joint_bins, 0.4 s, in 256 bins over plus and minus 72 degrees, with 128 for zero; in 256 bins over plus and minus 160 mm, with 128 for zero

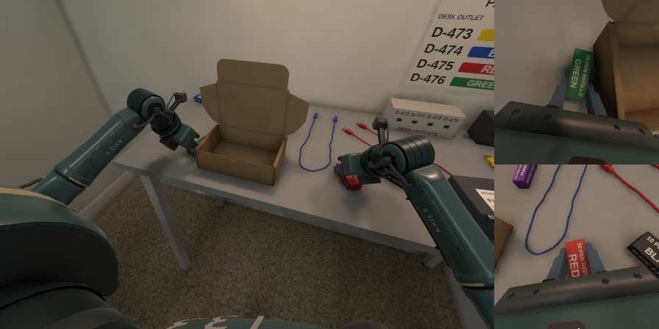R joints 49 8 -43 83 -149 73 12, 616 4 18, 56 36 -75, 54 -84 0, 34. L joints 19 55 -3 102 -123 83 4, 506 420 16, 49 -8 -87, -14 -99 1, 33. Torso joints 257. Base. Camera 104 38 414, 67 34 -65, 46 -89 0

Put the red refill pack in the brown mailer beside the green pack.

130 129 129 131 130 133 129 68 128 131 130 131 131 131 129 70 128 128 128 128
